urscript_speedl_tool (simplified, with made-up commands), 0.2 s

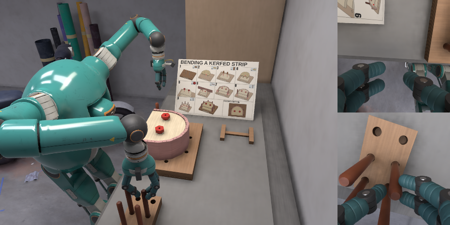R -108 576 477, -1 100 0, 100 1 10, 14, tips 0 -17 145, 12 14 147, -12 13 147. L -72 539 1122, 0 100 0, -24 0 -97, 21, tips 0 20 146, 12 -18 147, -12 -18 147. Base. Camera 739, -3 53 85, 100 6 0

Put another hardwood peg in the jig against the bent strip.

right: speedl(in_tool([0.000, 0.000, 0.000, 0.00, 0.00, 0.00]), a=5)
right: rq_move(243)
right: set_thumb([0.000, 0.012, 0.000])
right: set_index([0.000, -0.007, 0.000])
right: set_middle([0.000, -0.007, 0.000])
left: speedl(in_tool([0.000, 0.000, 0.000, 0.00, 0.00, 0.00]), a=5)
left: rq_move(213)
left: set_thumb([0.000, 0.000, 0.000])
left: set_index([0.000, 0.000, 0.000])
left: set_middle([0.000, 0.000, 0.000])
set_base([0.000, 0.000, 0.00])
